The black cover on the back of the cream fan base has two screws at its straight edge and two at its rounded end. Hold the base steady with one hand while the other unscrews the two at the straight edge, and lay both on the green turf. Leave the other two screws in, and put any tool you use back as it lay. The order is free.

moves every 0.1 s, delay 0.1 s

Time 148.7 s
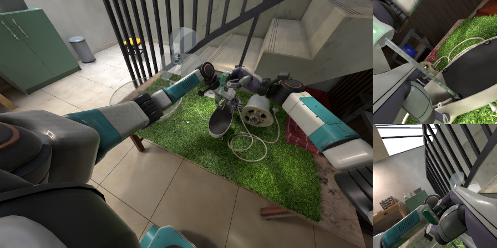C551 R536568360403524489483475595014t516532622i521562623m504560623r488559619l473559608e588562260 L552613371524597508411518542071t515494622i521404621m503412623r487414620l472412605e464575324

R500501498
R501501497500504500500 Li499505501
R501501497501512501500
R501501496501517502500
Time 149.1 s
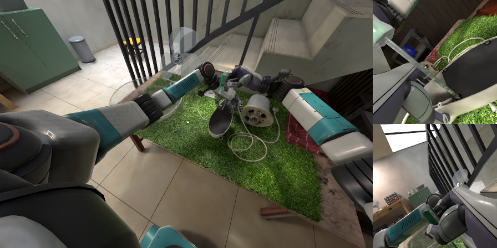C551 R536567360403525492486476596014t516532622i521562623m504560623r488559619l473559608e588561260 L552613371524597508411518542071t515494622i521404621m503412623r487414620l472412605e464575324

R501502495502519503500
R501501495502519503500
R501501495502518503500
R500502496502518503500
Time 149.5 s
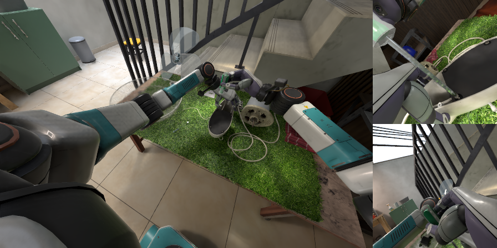C551 R536567360404521517511474596014t515532622i521562623m504560623r488559619l473559608e594567250 L552613371524597508411518542071t515494622i520404621m503412623r487414620l472412605e464575324

R499502496502518503500
R499501495501518503500
R499501495501518503500
R499501496502519503500
